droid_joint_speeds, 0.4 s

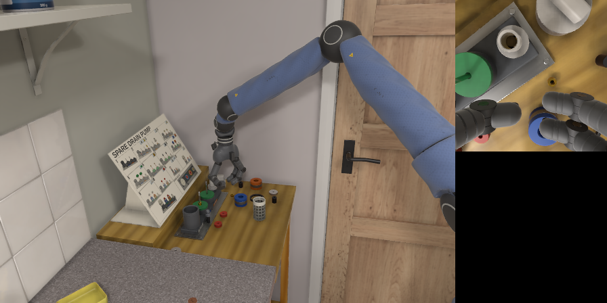R joints -21 130 -29 84 -37 41 -105, 548 -935 76, 0 1 -100, -89 -46 -1, 19, tips 0 -22 159, 15 20 160, -15 20 161. Torso joints 590. Base. Camera 701 365 795, -11 -91 -40, -99 14 -4

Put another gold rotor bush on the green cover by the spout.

[-0.03, -0.11, -0.08, -0.02, 0.10, -0.07, -0.11, 0.87, 0.000, 0.000, 0.000, 0.000, 0.000, 0.000, 0.000, 0.000, 0.000, 0.000, 0.000, 0.000, 0.000]
